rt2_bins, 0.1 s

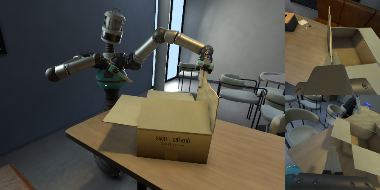R 256 179 187, 5 82 -57, 98 8 21, 0. L 419 546 225, 73 -22 -65, -11 -97 20, 4. Camera 1171 307 432, -94 -5 -34, -7 100 3

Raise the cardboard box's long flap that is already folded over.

0 128 128 128 128 128 128 253 127 124 128 121 127 131 255
